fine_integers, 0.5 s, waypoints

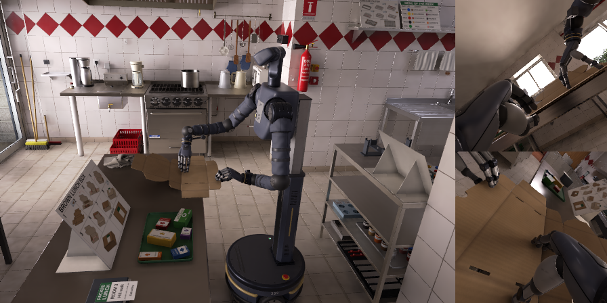R 513 -127 896, 2 3 -100, 15 99 3, 96, tips 15 -12 123, 21 106 124, 4 106 126, -13 107 122, -28 104 102. L 341 32 888, 89 -2 -45, -45 1 -89, 8, tips 15 -35 124, 20 -58 125, 4 -58 124, -12 -57 121, -27 -57 109. Base. Camera 538 1677 1740, -14 -91 -38, -99 14 3
51271,-12741,89551,2324,31171,449,9600,1520,-1242,12294,2127,10571,12423,447,10569,12573,-1269,10662,12201,-2780,10409,10236,34148,3210,88783,-15273,15673,-9611,787,1502,-3539,12376,2047,-5820,12491,449,-5833,12388,-1238,-5686,12122,-2691,-5656,10868,0,0,0

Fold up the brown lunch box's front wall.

51192,-12805,88556,2412,31376,-51,9600,1518,-1254,12323,2122,10583,12421,251,10863,12657,-1263,10659,12204,-2771,10431,10248,35491,609,92397,-16310,17877,-8328,2905,1581,-2258,12331,2052,-6840,12486,447,-6860,12488,-1238,-6829,12126,-2783,-7100,10871,3,0,-6
